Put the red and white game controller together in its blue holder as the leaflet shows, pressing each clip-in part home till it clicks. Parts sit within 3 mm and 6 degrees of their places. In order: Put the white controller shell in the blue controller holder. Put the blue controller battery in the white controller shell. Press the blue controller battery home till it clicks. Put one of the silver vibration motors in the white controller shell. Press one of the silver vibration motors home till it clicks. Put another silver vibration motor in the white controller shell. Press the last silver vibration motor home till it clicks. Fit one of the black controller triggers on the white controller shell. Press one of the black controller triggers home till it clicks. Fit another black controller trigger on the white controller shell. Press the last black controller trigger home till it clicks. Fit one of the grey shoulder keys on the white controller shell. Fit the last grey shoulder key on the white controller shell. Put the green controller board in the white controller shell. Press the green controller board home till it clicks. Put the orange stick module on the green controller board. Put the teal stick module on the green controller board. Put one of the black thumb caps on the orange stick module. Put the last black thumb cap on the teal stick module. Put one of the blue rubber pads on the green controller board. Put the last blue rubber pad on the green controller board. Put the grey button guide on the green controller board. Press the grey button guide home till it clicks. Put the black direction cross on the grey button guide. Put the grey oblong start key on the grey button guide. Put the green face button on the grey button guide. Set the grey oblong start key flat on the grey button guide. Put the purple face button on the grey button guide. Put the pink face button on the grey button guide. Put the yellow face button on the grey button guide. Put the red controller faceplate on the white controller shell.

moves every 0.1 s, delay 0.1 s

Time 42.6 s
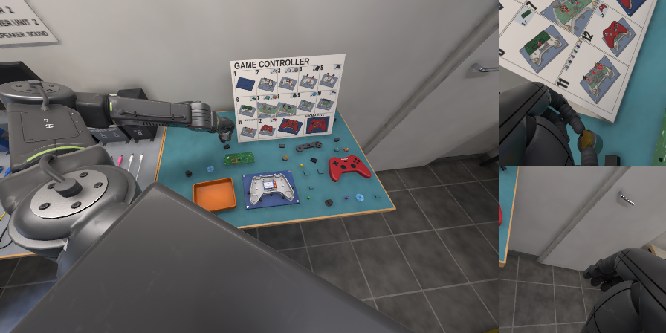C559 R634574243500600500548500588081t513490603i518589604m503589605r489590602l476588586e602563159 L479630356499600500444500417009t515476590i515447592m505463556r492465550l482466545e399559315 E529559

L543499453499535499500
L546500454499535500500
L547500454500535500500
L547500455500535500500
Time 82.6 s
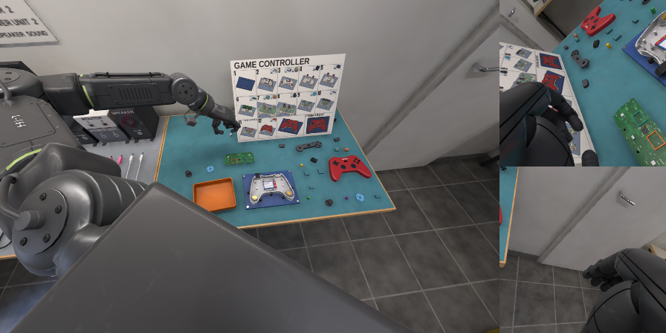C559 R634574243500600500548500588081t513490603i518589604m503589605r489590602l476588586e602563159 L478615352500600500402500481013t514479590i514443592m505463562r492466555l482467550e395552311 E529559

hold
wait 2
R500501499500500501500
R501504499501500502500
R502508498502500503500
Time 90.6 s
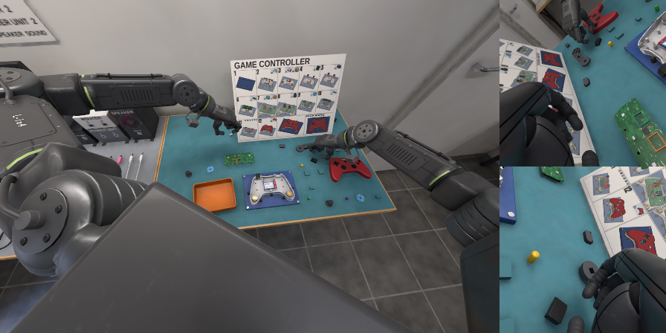C559 R565638343501600500421501561013t514521591i514557591m505536562r492534555l483533550e601572261 L481616351500600500402500478014t514480590i514442592m505463562r492466555l482467550e396551312 E529559

R530482456500510501500t500499500 L555501493500485500500e535493534
R537478445500513501500i500501500 L568501491500482500500
R541475438500514500500e541474434 L576501491501480499500
R543473434500515500500e535474430 L580501490501478499500
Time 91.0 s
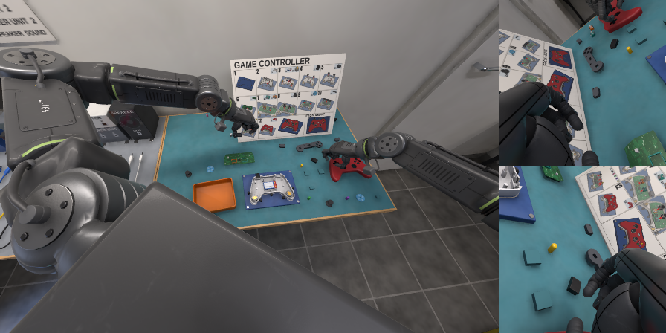C559 R576632327501600501430500571015t514520591i514559591m505537563r492534556l483533550e615565244 L500616350498600499408498460015t514480590i514442592m505463562r492466555l482467550e410548324 E529559

R543473433499516501500e528475426 L581501490501478498500
R543473433499516501500 L581501490501477498500
R543473434499516501500 L581501491501477498500
R543473434499516501500 L582502491501477499500
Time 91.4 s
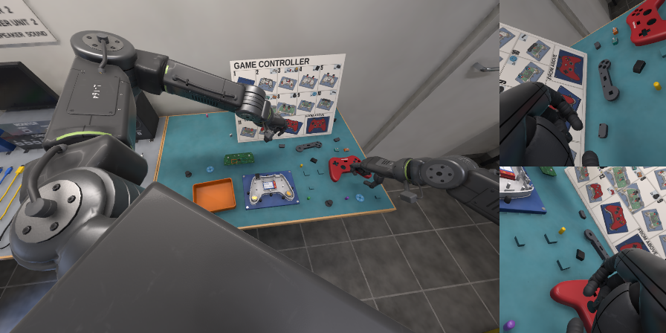C559 R590623306501600501444499583015t514520591i514559591m505537563r492534556l483533550e622558218 L526617347499600499421499439015t514480590i514442592m505463562r492466555l482467550e436550336 E529559

R541475437499515501500 L580505491501478499500
R538477442499514500500 L578510491502479499500e591517499
R532482450499512500500 L567522492502481499500e580521492
R526488458499510500500 L552536493501485499500e565526488
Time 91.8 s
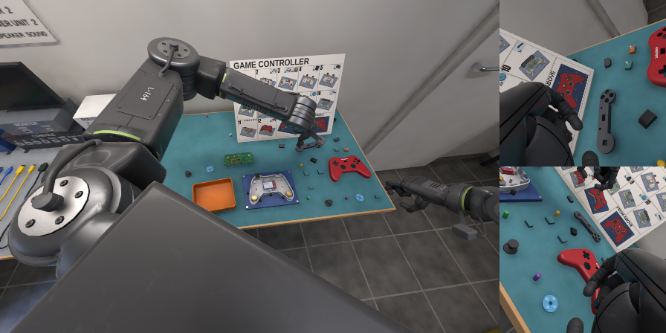C559 R603616287500600501458499591015t514520591i514559591m505537563r492534556l483533550e621555194 L552621345499600499438499422015t514480590i514442592m505463562r492466555l482467550e465555338 E529559

R519495469499507500500 L533544495501490499500e548530487
R512500480499504500500 L518546498501494499500
R506502489499502500500 L507538500
R502502494 L501528500
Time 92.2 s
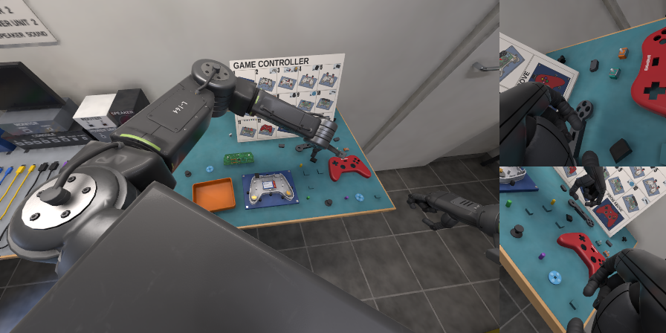C559 R608615279500600500464500593015t514520591i514559591m505537563r492534556l483533550e618555186 L561635344500600500445499416015t514480590i514442592m505463562r492466555l482467550e477564334 E529559

L499517500
hold
hold
hold
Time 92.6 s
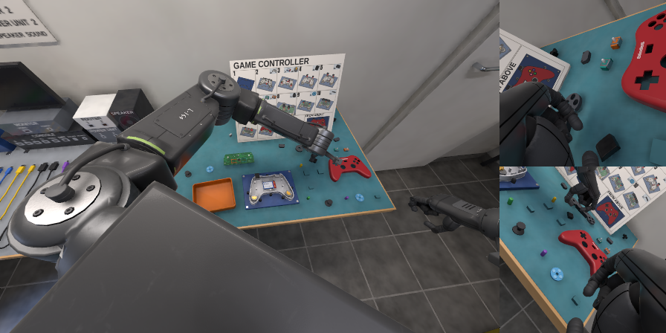C559 R609616278500600500464500593015t514520591i514559591m505537563r492534556l483533550e618555185 L561639344500600500446500416015t514480590i514442592m505463562r492466555l482467550e478567333 E529559

hold
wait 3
R497499501
hold
hold
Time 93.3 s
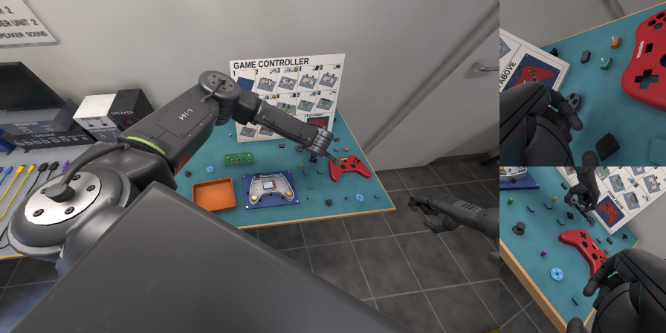C559 R609615279500600500464500593015t514520591i514559591m505537563r492534556l483533550e618555185 L561639344500600500446500416015t514480590i514442592m505463562r492466555l482467550e478567333 E529559

hold
hold
L499504499500501500500
L499508498
L499513498500502500500
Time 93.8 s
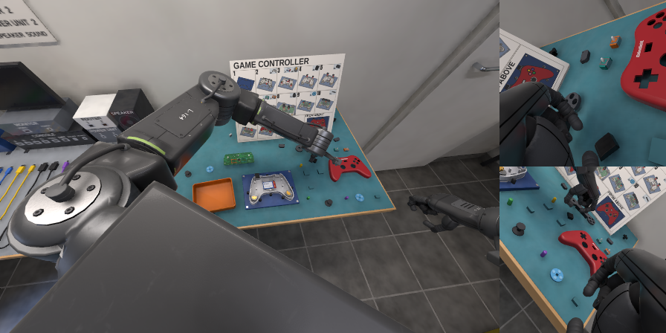C559 R609615279500600500464500593015t514520591i514559591m505537563r492534556l483533550e618555185 L561640344500600500445500416015t514480590i514442592m505463562r492466555l482467550e478567333 E529559

L499515499
L499514499
L499511499
hold
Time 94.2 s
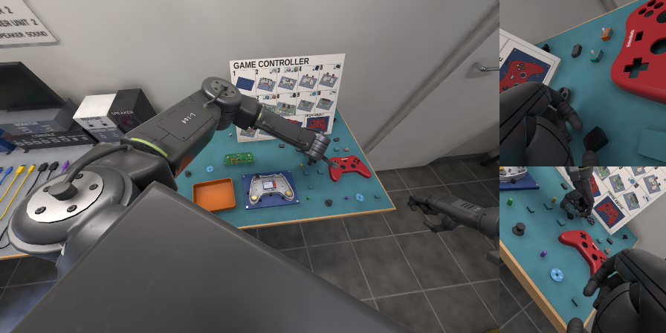C559 R609615279500600500464500593015t514520591i514559591m505537563r492534556l483533550e618555185 L561645344500600500444500417015t514480590i514442592m505463562r492466555l482467550e478570332 E529559

hold
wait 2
Lt500497500i500503500
L498501499500499500500t500495500i500505500
L498502499500497500500i500505500
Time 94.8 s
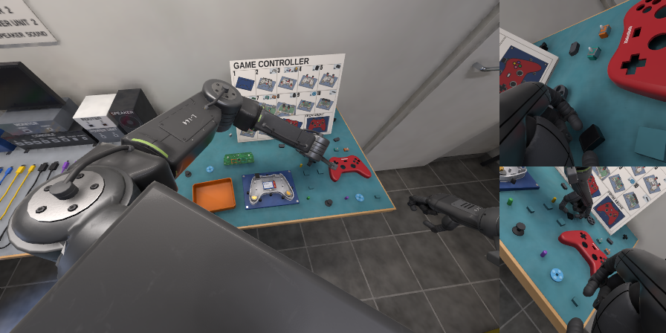C559 R609615279500600500464500593015t514520591i514559591m505537563r492534556l483533550e618555185 L561646344500600500444500417013t514479590i514443592m505463562r492466555l482467550e478571332 E529559

Li501505500
Lt500498500i501505500
Li501505500
L499500500t500502499i500501499
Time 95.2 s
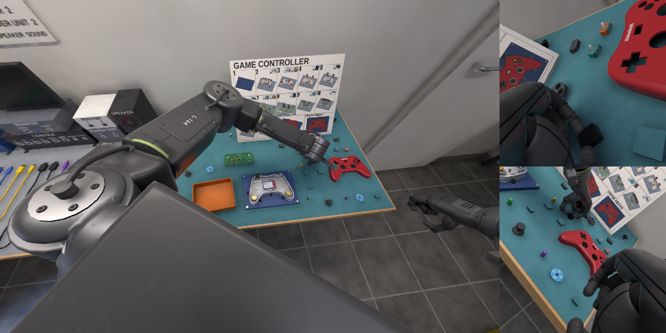C559 R609615279500600500464500593015t514520591i514559591m505537563r492534556l483533550e618555185 L561646344500600500446500416006t514475591i515449592m505463562r492466555l482467550e479572332 E529559

L499502499t500499499i500503498m500500499r500500499l500500499
L499503499i500502498m500500497r500500497l500500498
Lt500496499i500503499
Lm500500497l501500498
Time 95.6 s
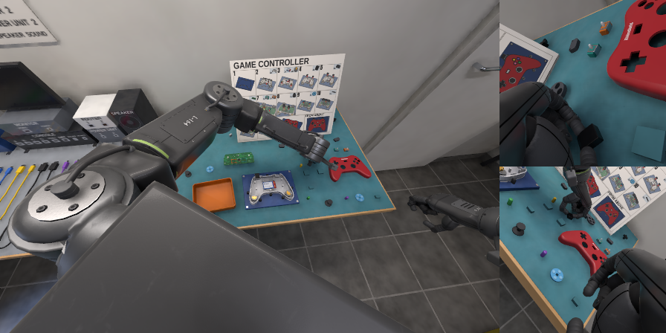C559 R609615279500600500464500593015t514520591i514559591m505537563r492534556l483533550e618555185 L561647344500600500446500416006t514475590i515450591m505463560r492466553l482467549e479572332 E529559

Lt501497499m500500497r500500498l501500498
Lr500500498
Lm500500498
hold
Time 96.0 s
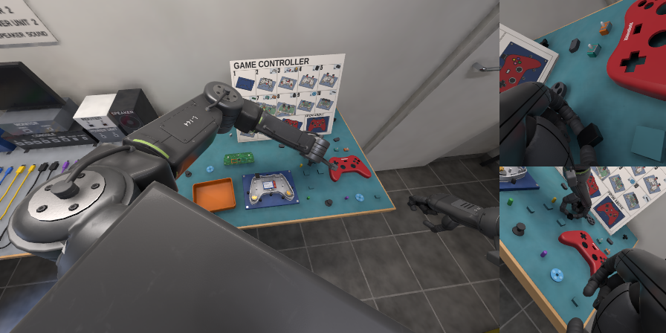C559 R609615279500600500464500593015t514520591i514559591m505537563r492534556l483533550e618555186 L561647344500600500446500416005t515475590i515450591m505463557r492466551l483467546e479572332 E529559

L499500500t500498499m500500499r500499499l500499499
L499497500
L497490499500501500500
L494480498500503500500
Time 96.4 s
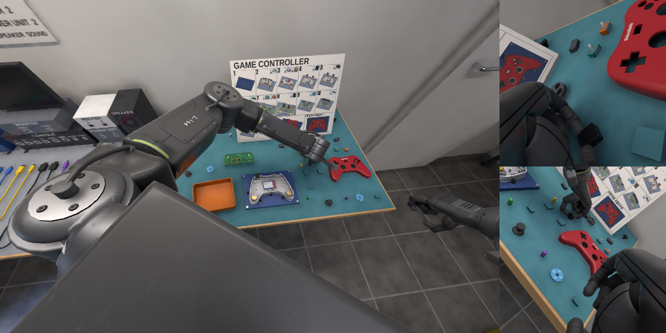C559 R609616279500600500464500593015t514520591i514559591m505537563r492534556l483533550e618555185 L561646344500600500446500416005t515474590i515449592m506463556r492465550l482466546e479571332 E529559

L485474494500509500500
L473473488500517500500
L460478482500525500500e452477515
L451485478500531500500e444477513
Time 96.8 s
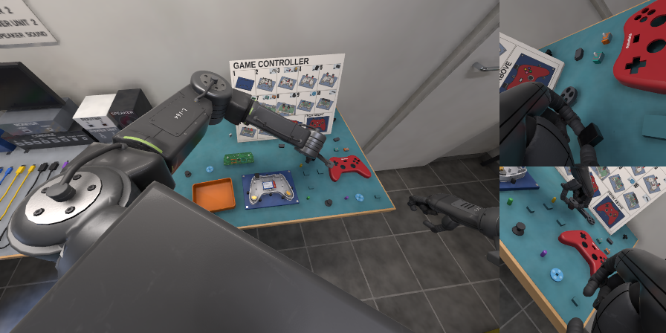C559 R609615279500600500464500593015t514520591i514559591m505537563r492534556l483533550e618555185 L554638341500600501434501425005t515474590i515449592m506463556r492465550l482466545e469566336 E529559

L446490476499534500500e441479509
L445493475499535500500e440479505
L447495476499533500500
L452497477499531500500
